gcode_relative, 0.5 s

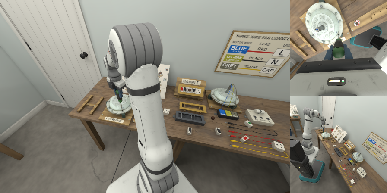R 538 -70 219, 2 0 -100, -95 -32 -1, 31. Base. Head -35 43. Camera -9 103 706, 60 -42 -68, -57 -82 0

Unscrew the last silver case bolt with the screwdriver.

G91 G1 X-2.2 Y-0.8 Z0.3 A-0.4 B0.3 C64.2 S21.7
